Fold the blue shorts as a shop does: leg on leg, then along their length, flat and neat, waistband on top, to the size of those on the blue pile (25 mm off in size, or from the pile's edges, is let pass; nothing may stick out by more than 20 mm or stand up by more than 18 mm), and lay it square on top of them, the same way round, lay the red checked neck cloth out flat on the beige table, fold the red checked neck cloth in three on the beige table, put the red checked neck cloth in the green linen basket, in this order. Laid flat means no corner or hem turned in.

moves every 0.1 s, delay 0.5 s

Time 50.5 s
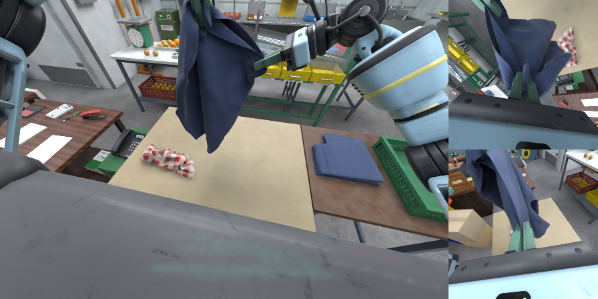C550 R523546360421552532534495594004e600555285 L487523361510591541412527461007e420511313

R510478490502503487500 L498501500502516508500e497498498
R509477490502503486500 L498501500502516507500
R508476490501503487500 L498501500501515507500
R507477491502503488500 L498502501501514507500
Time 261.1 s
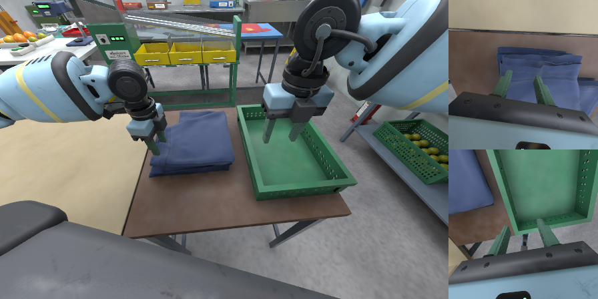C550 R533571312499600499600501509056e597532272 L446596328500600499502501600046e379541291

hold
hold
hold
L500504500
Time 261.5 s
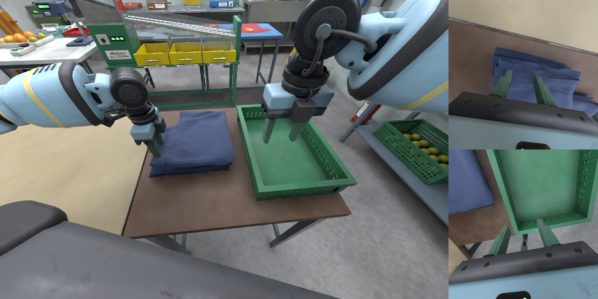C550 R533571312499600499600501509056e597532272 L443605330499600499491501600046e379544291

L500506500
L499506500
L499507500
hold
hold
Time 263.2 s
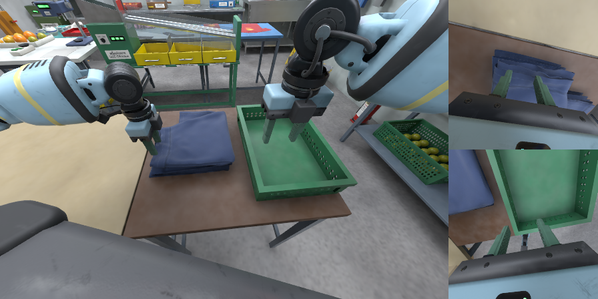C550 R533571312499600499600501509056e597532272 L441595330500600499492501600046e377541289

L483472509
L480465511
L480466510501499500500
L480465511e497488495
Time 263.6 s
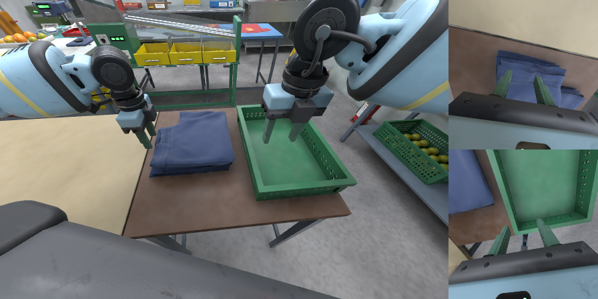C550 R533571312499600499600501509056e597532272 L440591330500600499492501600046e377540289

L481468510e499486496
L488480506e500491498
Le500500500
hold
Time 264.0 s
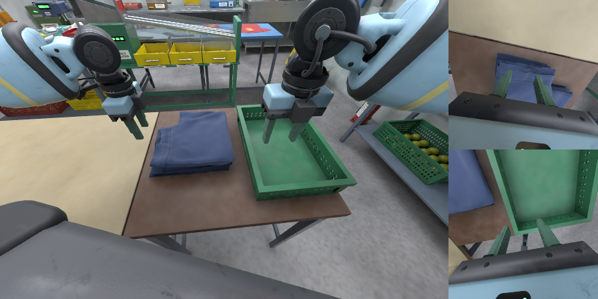C550 R533571312499600499600501509056e597532272 L434580334500600499492501600046e375537286

L500501500
B499500501
B491499506
B477498516
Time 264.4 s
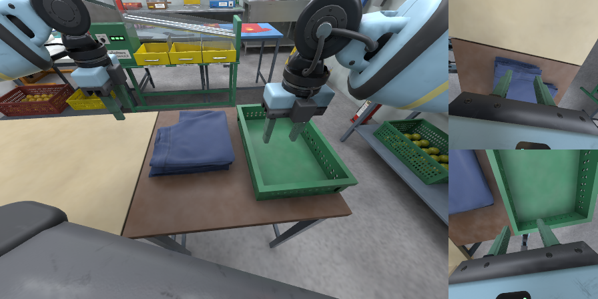C550 R533570312499600499600501509056e597531272 L427568337500600500491500600046e374533285

B462497526
B450496534
B444495538
B445495538
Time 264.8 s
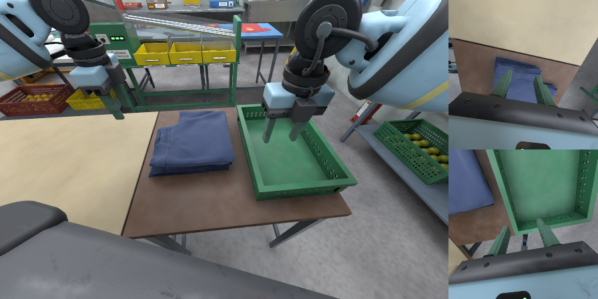C550 R533571312499600499600501509056e596531271 L427568337500600500491500600046e374533284

B453496533
B464497526
B479498515
hold
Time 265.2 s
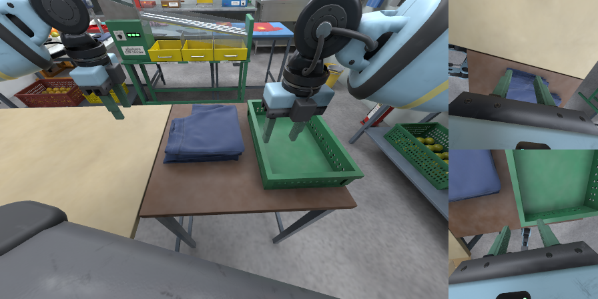C550 R533571312499600499600501509056e595531270 L427568337500600500491500600046e373533280

B501502500
B502506500
B500509502
R498499498500500499500 B498511502
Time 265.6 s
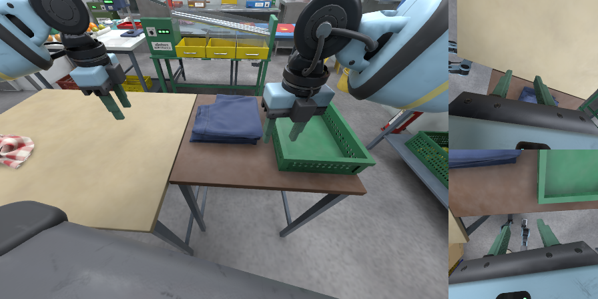C550 R533570312499600499600501509056e597531272 L428568337500600501491499600046e374533285

B498514503
B498516503
B498519503
B498521503
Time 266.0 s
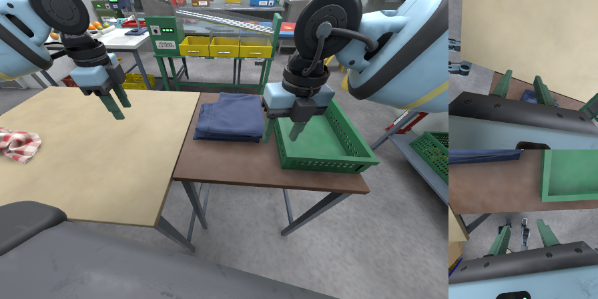C550 R533571312499600499600501509056e596531272 L427568337500600500491500600046e373533285

B498524504
B498527505
B497529505
B497530505
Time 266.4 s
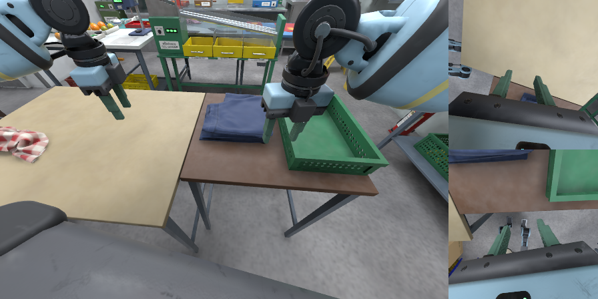C550 R533571312500600499600500509056e595531272 L427568337500600500491500600046e373533285

B497531506
B497534506
B497536506
B497537506
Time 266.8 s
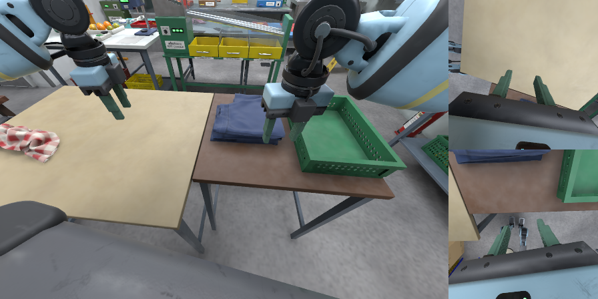C550 R533571312500600499600500509056e594531272 L427568337500600500491500600046e372533285

B497537507
B497538507
B496539507
B496541507
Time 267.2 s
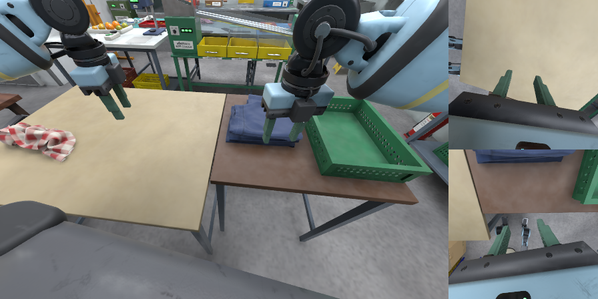C550 R533571312500600499600500509056e594531273 L427568337500600500491500600046e372533285

B496541507
B497540507
B497540507
B497540507
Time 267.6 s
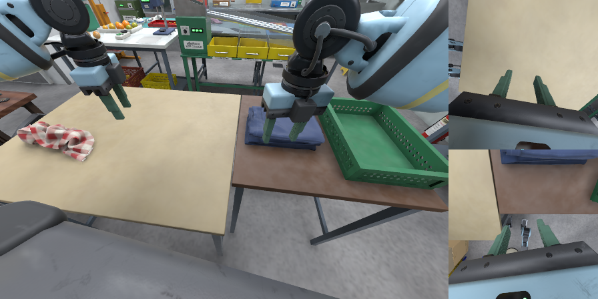C550 R533571312500600499600500509056e594531272 L427568337500600500491500600046e372533285

B496539507
B496538507
B497538506
B497537506
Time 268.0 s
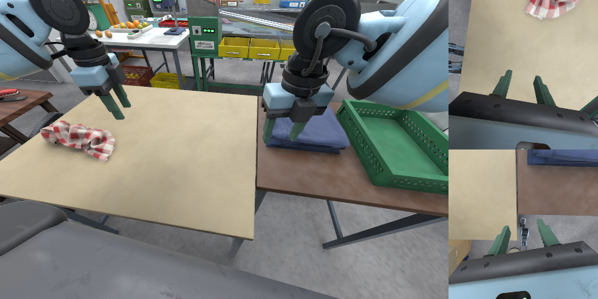C550 R533571312500600499600500509056e594531273 L427568337500600500491500600046e372533285

B497536506
B497534506
B497532506
B497531506
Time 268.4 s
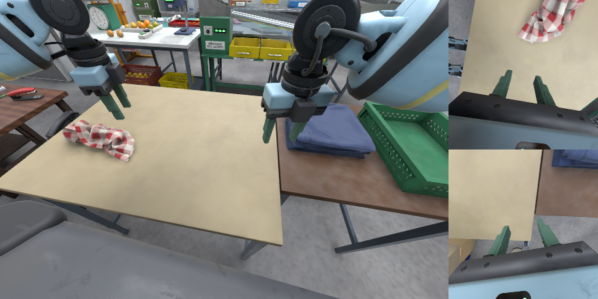C550 R533571312500600499600500509056e594531273 L427568337500600500491500600046e372533286

B497529505
B498527504
B498524504
B498521504
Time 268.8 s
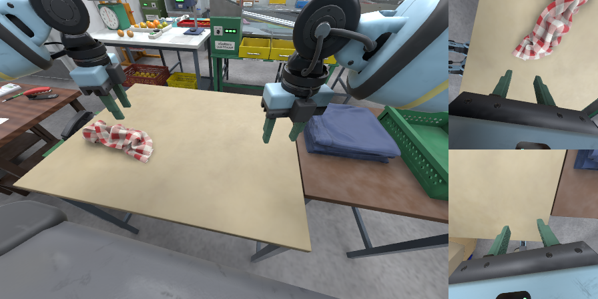C550 R533571312500600499600500509056e595531272 L428568337500600500491500600046e373533285

B498519504
B499517503
B499514502
B499511502
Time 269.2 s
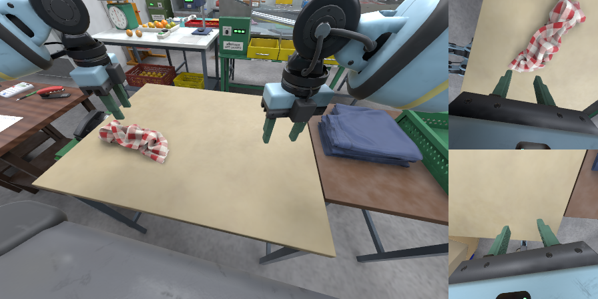C550 R533571312500600499600500509056e595531272 L428568337500600500491500600046e373533285

B499508501
B500506501
hold
B500502500
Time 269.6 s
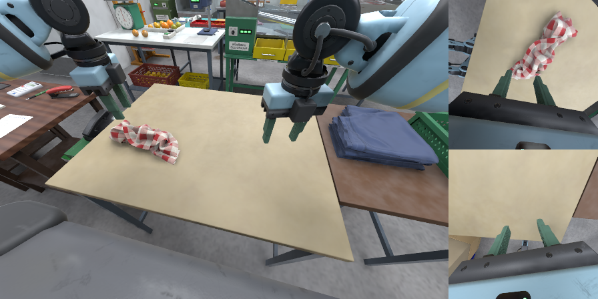C550 R533571312500600499600500509056e596531272 L427568337500600500491500600046e374533285

B501505500
B503510500
B505515500
B506520500
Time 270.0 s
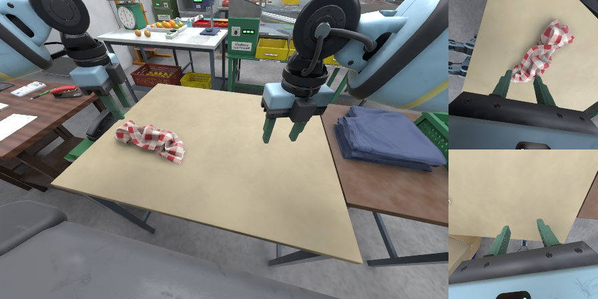C550 R533571312500600499600500509056e596531272 L427568337500600500491500600046e374533285

B507524500
B509528500
B510531500
B510533500
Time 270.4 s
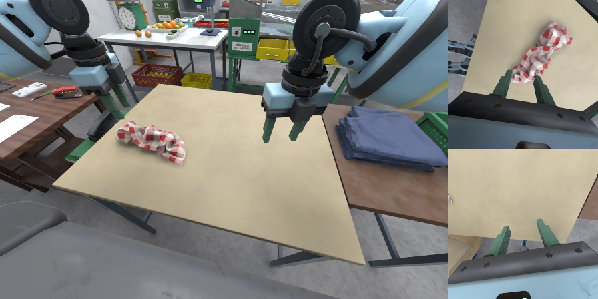C550 R533571312500600499600500509056e595531273 L427568337500600500491500600046e373533286

B510535500
B511536500
B512538500
B512538500
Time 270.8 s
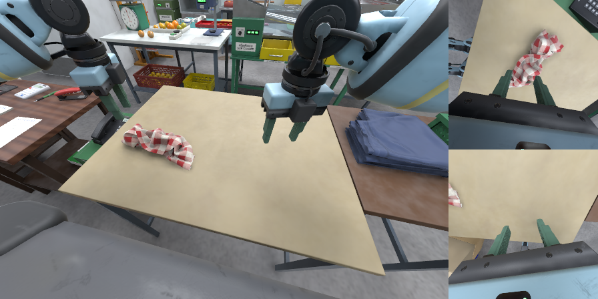C550 R533571312500600499600500509056e595531273 L427568337500600500491500600046e372533286

B512538500
B511536500
B510535500
B509532500
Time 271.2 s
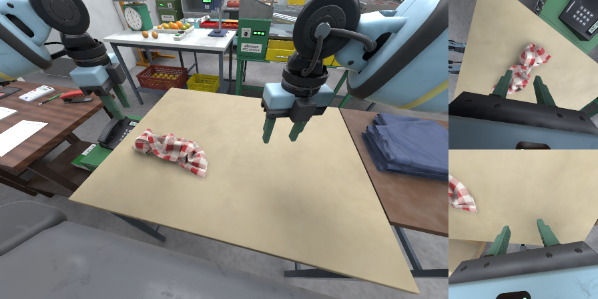C550 R533571312500600499600500509056e594531273 L427568337500600500491500600046e372533287

B509529500
B508525500
B507521500
B505517500
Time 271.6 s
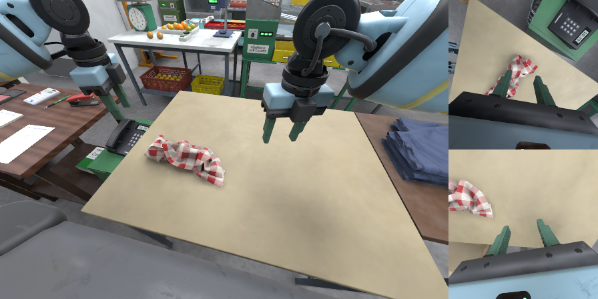C550 R533571312500600499600500509056e595531273 L427568337500600500491500600046e373533286

B504513500
B502508500
hold
hold
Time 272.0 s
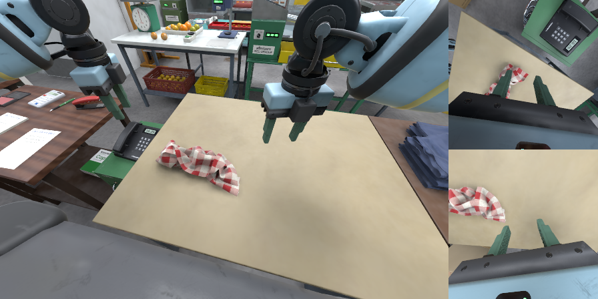C550 R533571312500600499600500509056e596531272 L428568337500600500491500600046e374533286

hold
hold
hold
R497502502500493500479 L502503501500501499484
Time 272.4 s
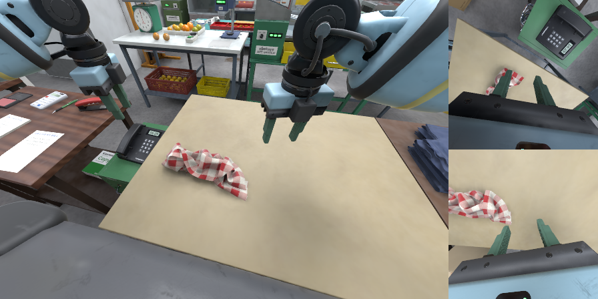C550 R533571312500600499600500509056e597531272 L428568337500600500491500600046e375533285

R495503504500486500500 L505505502500503497500
R493504506500483500500 L505507503499503496500
R493505506500483500500 L505507504499503496500
R493505505500483500500 L505507504500503497500
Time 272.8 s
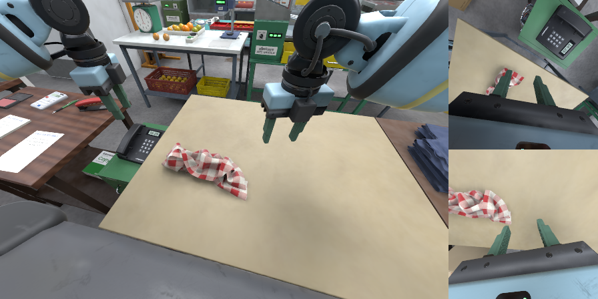C550 R533571312500600499600500509056e596531272 L427568337500600500491500600046e374533285

R493504505500484500500 L505506503500503497500
R493504505501484500500 L505506502500503496500
R493504505501483500500 L505507502499503496500
R493505504500483500500 L505507503499503496500
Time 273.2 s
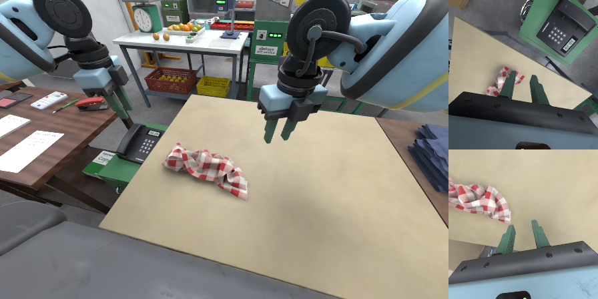C550 R531572314500600499596500528035e593533274 L429570338504600499494501600030e374534286

R493505504500483501500 L506506503500503497500
R494505505500483501500 L505506502500503497500
R494504505500484500500 L505506502500503496500
R493505504500484500500 L505507502499503496500
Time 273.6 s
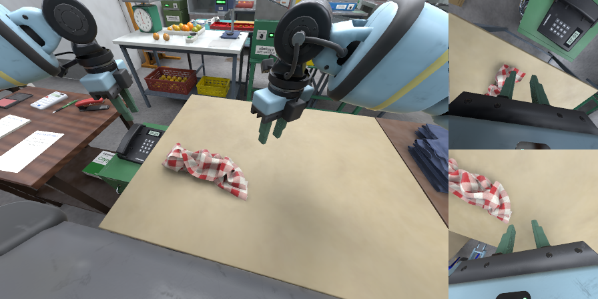C550 R528574316500600500586500551035e590534275 L431573339509600499499501600030e374536286

R492505504500483500500 L505507502499503496500
R493505504500483500500 L505506502500503497500
R494505504501484500500 L505506501500503497500
R493505504501484500500 L505506501500503496500
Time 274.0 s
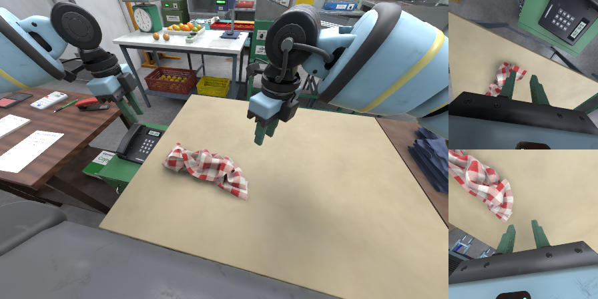C550 R525576318500600499571501571035e587536277 L434576340514599498504502600030e375537286

R493505504500483500500 L505507501499503496500
R493505504500483500500 L504507501499503497500
R493505504500483500500 L505507501499503497500
R493505504500484500500 L505506501500502497500
